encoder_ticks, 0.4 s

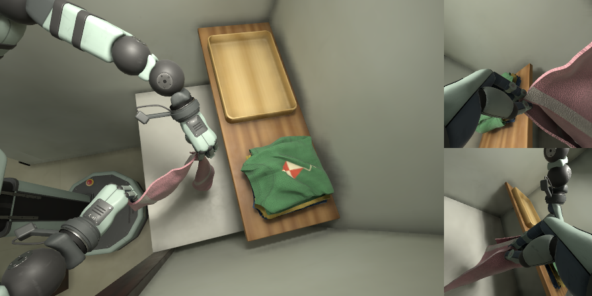R joints 163 14 10 126 -24 -3 -43, 451 -50 450, 15 22 -96, 57 77 27, 0, tips 12 30 105, 15 42 105, 2 40 106, -11 38 102. L joints 123 21 51 72 14 -30 -65, 638 31 448, 13 -20 -97, -53 81 -24, 0, tips 15 -31 105, 23 -41 105, 3 -39 105, -10 -38 102. Torso joints 844. Base. Camera 617 -123 965, 13 31 -94, 99 -11 10
3904,2206,2166,3482,1780,2011,1556,0,12,30,105,15,42,105,2,40,106,-11,38,102,3443,2282,2630,2866,2206,1710,1304,0,15,-31,105,23,-41,105,3,-39,105,-10,-38,102,844,0,0,2048

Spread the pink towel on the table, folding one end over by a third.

3904,2206,2166,3482,1780,2011,1556,0,15,53,96,16,29,100,4,32,102,-11,39,102,3444,2282,2631,2866,2206,1709,1304,0,15,-51,96,16,-29,100,4,-35,102,-10,-38,102,844,0,0,2048
